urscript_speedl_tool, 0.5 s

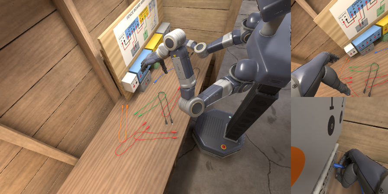R 101 1007 1339, -42 88 24, 49 0 87, 0, tips 18 37 106, 18 58 108, 6 45 63, -10 43 56, -22 42 51. L -39 566 578, 0 100 0, 90 0 -44, 96, tips 15 12 123, 21 -106 124, 4 -106 125, -13 -107 122, -28 -104 102. Base. Camera 1047, -13 81 58, 99 16 0

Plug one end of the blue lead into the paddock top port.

speedl(in_tool([-0.001, 0.000, 0.001, 0.00, 0.00, 0.00]), a=5) # right
rq_move(255) # right
set_thumb([0.000, 0.000, 0.000]) # right
set_index([0.000, 0.000, 0.000]) # right
set_middle([0.000, 0.000, 0.000]) # right
set_ring([0.000, 0.000, 0.000]) # right
set_little([0.000, 0.000, 0.000]) # right
speedl(in_tool([0.000, 0.001, 0.000, 0.00, 0.00, 0.00]), a=5) # left
rq_move(64) # left
set_thumb([0.000, 0.000, 0.000]) # left
set_index([-0.011, 0.000, 0.000]) # left
set_middle([0.004, 0.125, -0.091]) # left
set_ring([0.004, 0.134, -0.094]) # left
set_little([0.014, 0.129, -0.048]) # left
set_base([0.000, 0.000, 0.000])
